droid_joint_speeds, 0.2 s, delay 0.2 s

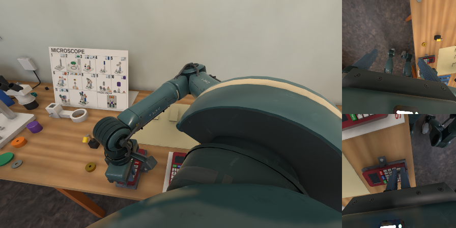R joints 68 52 -87 137 -110 90 -122, 290 -165 834, 0 0 -100, -44 90 0, 9. L joints 121 24 -98 83 -63 98 -122, 471 96 1120, 0 0 -100, 0 -100 0, 110. Torso joints 353. Base. Head -57 43. Camera 74 -69 1286, 40 -61 -68, -84 -55 0

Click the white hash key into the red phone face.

[-0.06, 0.06, -0.01, -0.04, -0.04, -0.13, -0.09, 0.94, 0.00, 0.00, 0.00, 0.00, 0.00, 0.00, 0.00, 0.00, 0.000, 0.000, 0.000, 0.00, 0.00, 0.00]
